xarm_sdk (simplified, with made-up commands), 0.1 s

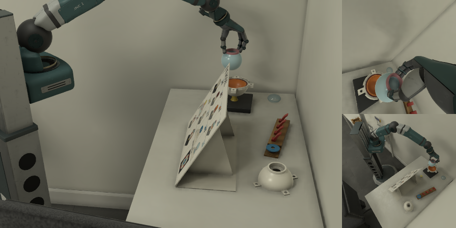R 748 -288 257, -1 0 -100, 91 -40 -1, 48, tips 16 14 124, 24 78 125, 6 77 125. Base. Camera -597 -1381 887, 60 65 -47, 73 -68 -2
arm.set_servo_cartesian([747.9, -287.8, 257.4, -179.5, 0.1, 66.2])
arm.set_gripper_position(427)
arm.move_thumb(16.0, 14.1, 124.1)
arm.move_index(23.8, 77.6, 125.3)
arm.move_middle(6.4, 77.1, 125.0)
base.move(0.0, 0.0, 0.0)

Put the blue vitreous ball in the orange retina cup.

arm.set_servo_cartesian([775.9, -285.4, 218.1, -180.0, -0.1, 67.0])
arm.set_gripper_position(296)
arm.move_thumb(17.1, 27.9, 122.1)
arm.move_index(23.1, 71.2, 124.1)
arm.move_middle(6.3, 69.2, 123.1)
